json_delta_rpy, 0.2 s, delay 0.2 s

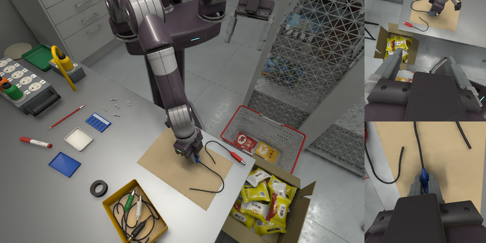R 591 -107 24, 21 15 -97, 57 -82 0, 17. L 405 125 318, 42 -41 -81, -78 -62 -9, 94. Camera 861 -242 693, -53 19 -83, 34 94 -1

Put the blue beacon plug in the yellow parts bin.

{"right": {"position": {"x": 2.0, "y": -8.9, "z": 37.3}, "rotation": {"roll": -0.2, "pitch": -0.1, "yaw": -4.1}, "grip": 0.00}}
